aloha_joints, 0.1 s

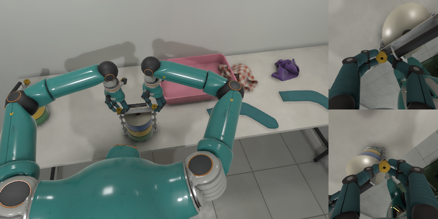R joints 83 53 -60 106 -90 98 18, 436 -142 208, -1 -1 -100, -63 -78 1, 18, tips 0 -17 144, 12 19 146, -12 17 146. L joints 93 35 -66 95 90 -95 130, 436 11 210, 1 -1 -100, -63 -78 0, 19, tips 0 17 144, 12 -19 146, -12 -19 146. Torso joints 481. Base. Camera -156 -99 987, 58 -9 -81, -15 -99 0
[1.618, 0.615, -1.156, 1.665, 1.563, -1.655, 2.272, 0.15, 0.000, 0.017, 0.144, 0.012, -0.019, 0.146, -0.012, -0.019, 0.146, 1.451, 0.933, -1.040, 1.849, -1.566, 1.717, 0.319, 0.15, 0.000, -0.017, 0.144, 0.012, 0.019, 0.146, -0.012, 0.017, 0.146, 0.481, 0.000, 0.000, 0.000]

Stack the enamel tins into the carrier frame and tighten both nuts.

[1.615, 0.613, -1.155, 1.663, 1.564, -1.661, 1.826, 0.02, 0.000, 0.012, 0.143, 0.012, -0.012, 0.145, -0.012, -0.014, 0.145, 1.458, 0.941, -1.057, 1.844, -1.555, 1.700, 0.764, 0.03, 0.000, -0.012, 0.142, 0.012, 0.014, 0.144, -0.012, 0.014, 0.144, 0.482, 0.000, 0.000, 0.000]
